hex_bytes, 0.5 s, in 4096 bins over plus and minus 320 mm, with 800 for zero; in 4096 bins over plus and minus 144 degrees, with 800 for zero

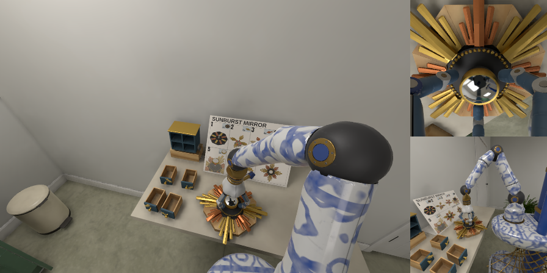R 109 659 383, -1 100 -1, 1 -1 -100, 65, tips 0 -41 143, 35 20 143, -35 20 143. Base. Camera 716, 0 63 78, 100 0 0

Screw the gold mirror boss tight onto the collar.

7FE7FF7FD8028028389BA8008257D67E47F27D981A7F17D8800800800
